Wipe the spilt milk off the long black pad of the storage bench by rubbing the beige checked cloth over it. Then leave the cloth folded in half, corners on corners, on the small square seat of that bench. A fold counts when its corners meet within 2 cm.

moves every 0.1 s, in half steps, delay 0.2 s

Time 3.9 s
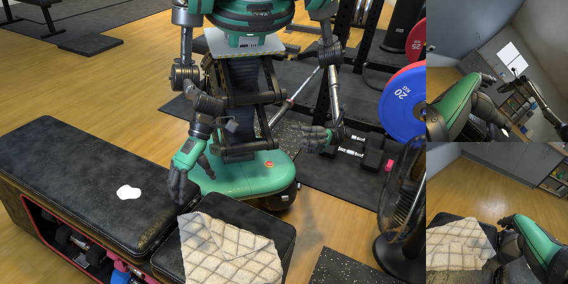C537 R486655406514599492419507442096t515488623i521606624m504606625r487607622l472604602e478624505 L571653466401483500495529596096t515512623i521394624m504394625r487393622l472396602e617622555

R478480511506528508500
R484484509504522506500
R490490508502514504500
R496494504500508504500
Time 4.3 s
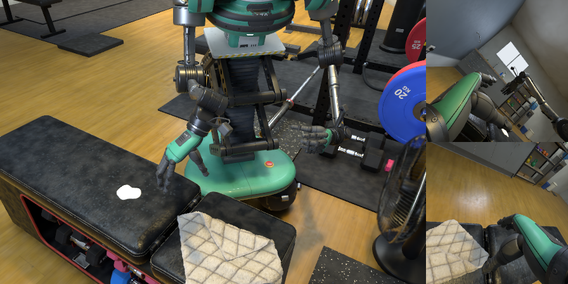C537 R481651408507600494409504460096t515488623i521606624m504606625r487607622l472604602e481623501 L571653466401483500495529596096t515512623i521394624m504394625r487393622l472396602e617622555

R498496502
hold
hold
hold
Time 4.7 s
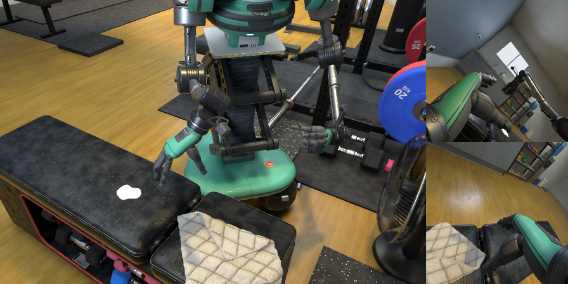C537 R480650408505600494406502465096t515488623i521606624m504606625r487607622l472604602e482623501 L571653466401483500495529596096t515512623i521394624m504394625r487393622l472396602e617622555

R500506500e484502495 L500504500
R500520500502500500500e459514488 L500518502e518510497
R498538502e453534484 L500536502502500500500e530526495
R500554502502500500500e470552489 L500552500e532538493
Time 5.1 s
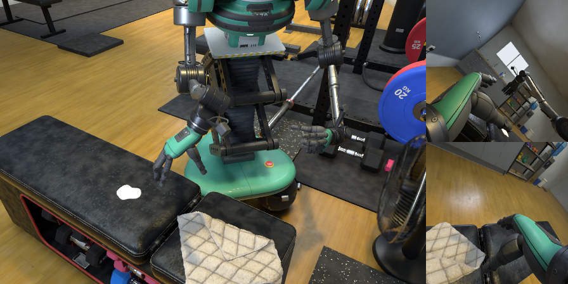C537 R480651408505600494406502465096t515488623i521606624m504606625r487607622l472604602e478624500 L571654466401483500495529596096t515512623i521394624m504394625r487393622l472396602e618623554

R502560500e490560496 L500558500e526544489
R502552500e500558496 L500552500e524544491
R500546500e500558496 L498546502e524542495
R498542500500500500500e498558494 L500542500500500500500e524542495
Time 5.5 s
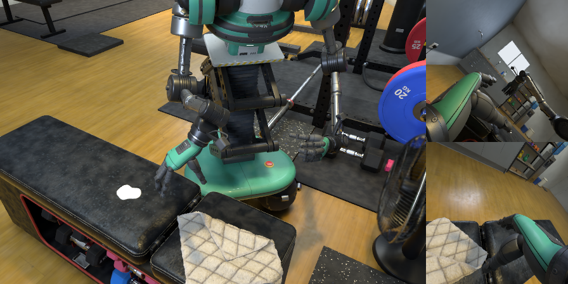C537 R480664409504600496406503465096t515488623i521606624m504606625r487607622l472604602e474635498 L571667466401483500495528596096t515512623i521394624m504394625r487393622l472396602e624631552

R498538500e498558492 L500540500e524542497
R500536500e498558492 L500536500e526540497
R500530498e500558490 L500532498e530538495
R500520498498500500500e497556486 L500522498498500500500e534534497
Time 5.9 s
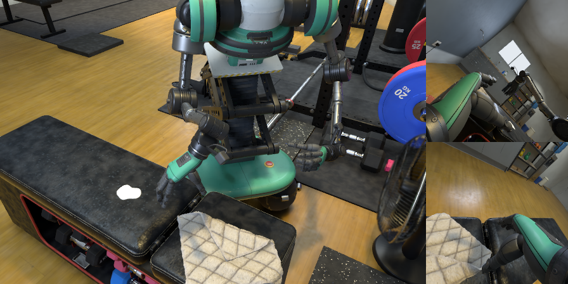C537 R480672409504600496406503465096t515488623i521606624m504606625r487607622l472604602e474648497 L571675466401483500495528596096t515512623i521394624m504394625r487393622l472396602e629640551

R500504498e498534490 L500506498e528516497
R500494500498500498500 L502496498e514502495
hold
hold
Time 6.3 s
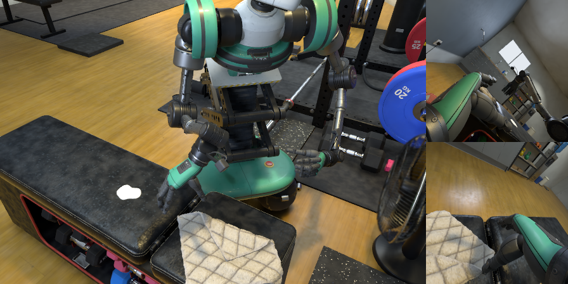C537 R480675408505600494406502465096t515488623i521606624m504606625r487607622l472604602e473655495 L571678465401483500495529596096t515512623i521394624m504394625r487393622l472396602e635644550

R502506500
Rt500502501i500498501m500498500r500498500l500499501
R502512496500504500500t500504501m500499500r500496500l500497502
R502522492500510500500t500516504i500492503m500496501r500494500l500496502
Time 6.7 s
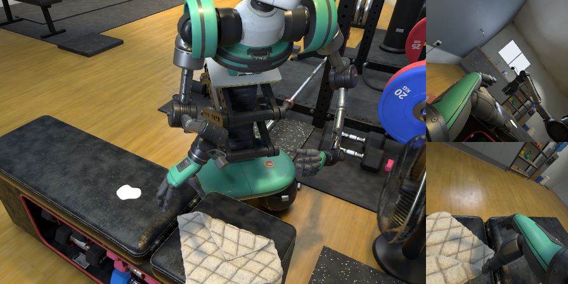C537 R480675408505600494406503465096t515488623i521606624m504606625r487607622l472604602e473655495 L571678466401483500495529596096t515512623i521394624m504394625r487393622l472396602e634644550

R504530488502512500500t500502501i500497501m500496500r500497500l500498501
R503534486502514502500t500504500i500493500m500493500r500494500l500496502
R503534486500516500500t500505498i500493499m500489499l500495503
R504536488500516500500t500508499i500491499m500488500r500494500
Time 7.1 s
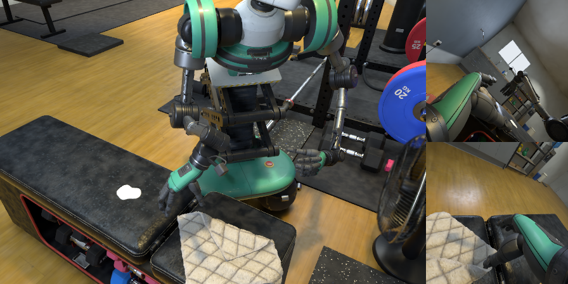C537 R480680406505600495404503471089t515496625i521599626m504602626r488601622l472601604e477655493 L571678466401483500495529596096t515512623i521394624m504394625r487393622l472396602e634644550

R502544490500512500500i500491499m500488500r500491500l501492503
R502552492t500505499i500490500m500489500r500488500l500490503
R500552494500504500500t500510500i500490500m500490500r500488500l500489502
R502546498t500511500i500495500m500495500r500490500l499497500e490500500
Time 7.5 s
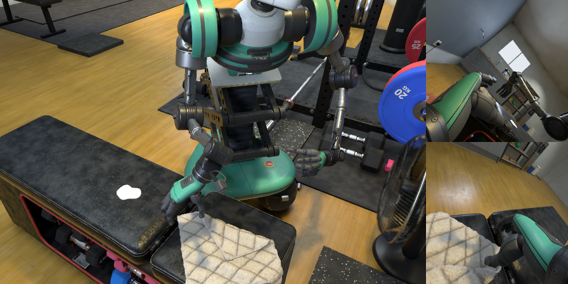C537 R481690404504600494402503481068t515504624i521586625m504586625r488590622l473588609e480655492 L571678466401483500495529596096t515512623i521394624m504394625r487393622l472396602e634644550

R502528500498500500500t500504500i500496500m500496500r500495500l499502499e484500501
R498510502t500503500r500497500l499505498
Rt500504500i500496500m500498500l499501498
Rt500501500i500499500l499504498
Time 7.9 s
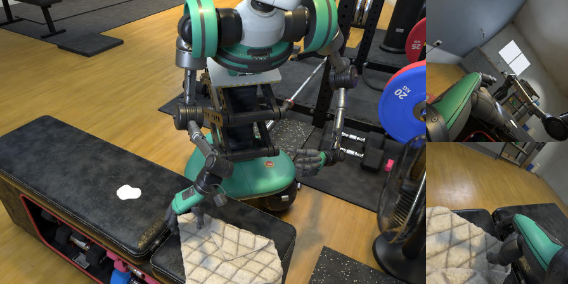C537 R481697403504600494402502482053t515512624i521580625m504580625r488581622l473582611e478655492 L571678466401483500495529596096t515512623i521394624m504394625r487393622l472396602e634644550

R500500500t500501500l499500499
R500510498i500501500l500500499
R500522498
R498524498
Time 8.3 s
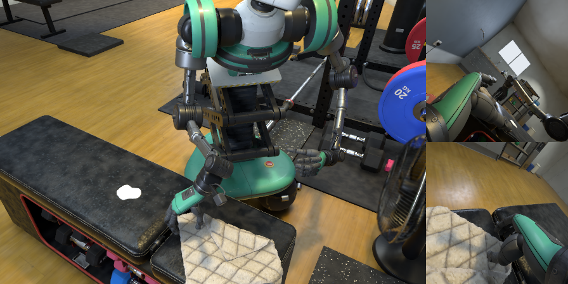C537 R481697404504600494402502482049t515514625i521578625m504579625r488580622l472584610e478655492 L571678466401483500495529596096t515512623i521394624m504394625r487393622l472396602e634644550

R498522500
R500516500
R500510500
R500506500
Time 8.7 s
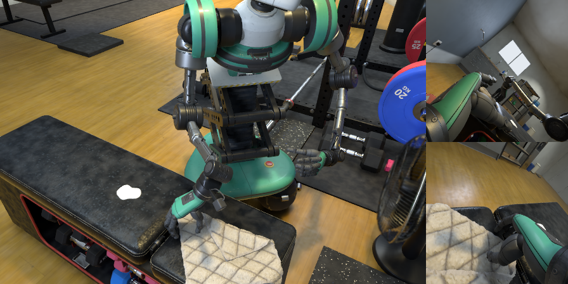C537 R481702403504600494402502482050t515514625i521579625m504579625r488580622l473582609e479655493 L571678466401483500495529596096t515512623i521394624m504394625r487393622l472396602e634644550

R500506500m500501500
hold
Rt500502500i500498500m500499501r500498500l500498500
Rt500505500i500495500m500496501r500495500l500495500
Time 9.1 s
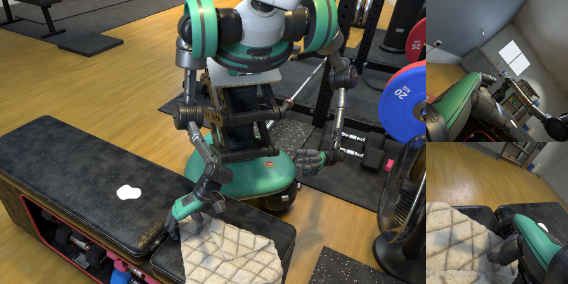C537 R481702403503600494402502482050t515514624i521579625m504579625r488580622l473582609e479655492 L571678466401483500495529596096t515512623i521394624m504394625r487393622l472396602e634644550

Rr500495500
Rt500505500i500495500m500495500r500495500l500495500
Rt500505500i500495500m500495500r500495500l500495500
Rt500505500i500495500m500495500r500495500l500495500
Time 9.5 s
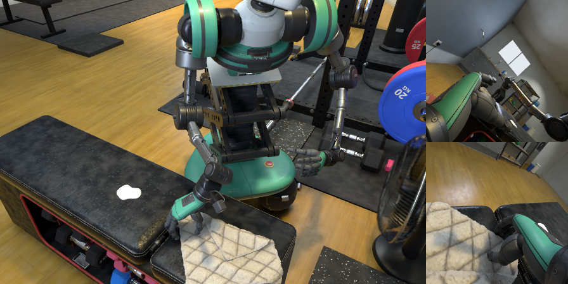C537 R481702403503600494402502482044t515516625i521574625m504578625r488575622l473577609e479655492 L571678466401483500495529596096t515512623i521394624m504394625r487393622l472396602e634644550

Rt500505500i500495500r500495500l500495500
Rt500506500i500495500m500495500r500495500l500495500
Rt500507500i500495500m500494500r500495500l500495500
Rt500507499i500495500r500495500l500495500
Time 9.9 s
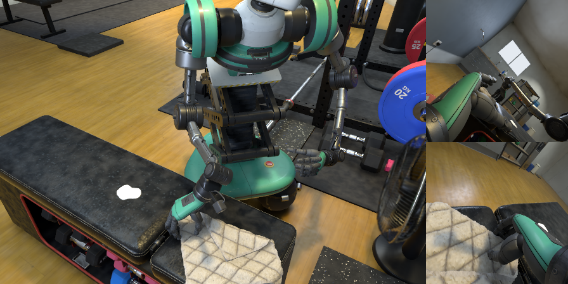C537 R481702403503600494402502481039t515518625i521568625m504576626r488569622l473571609e479655492 L571678466401483500495529596096t515512623i521394624m504394625r487393622l472396602e634644550

Rt500508499i500495500m500494500r500495500l500495500
Rt500509499i500495500m500494500r500495500l500495500
Ri500495500r500495500l500495500
Rt500506500i500495500m500494500r500495500l500495500
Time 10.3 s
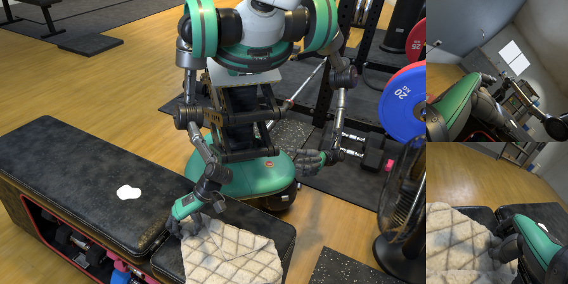C537 R481702403503600494402502481030t515523625i521562625m504574626r488563622l473565609e479655492 L571678466401483500495529596096t515512623i521394624m504394625r487393622l472396602e634644550

Rt500506500i500494500m500493499r500495500l500495500
Rt500506500i500494500r500495500l500495500
Rt500507500i500494500m500494500r500495500l500495500
R500506502t500507499i500494499m500495500r500494500l500495500
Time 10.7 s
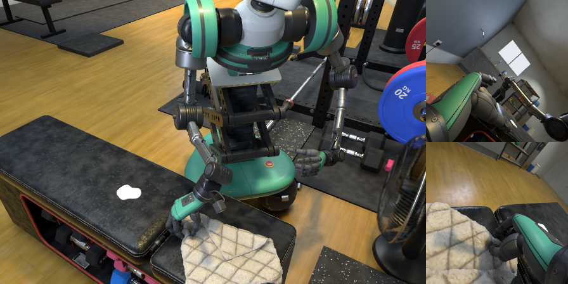C537 R481702403503600494402502481018t515529625i521555626m504568625r488557622l472558609e479655492 L571678466401483500495529596096t515512623i521394624m504394625r487393622l472396602e634644550

Rt500508499i500493499m500495500r500494500l500495500
Rt500503499m500494500r500494500l500494500
Ri500496499m500495500l500495500
Rm500495500r500497499
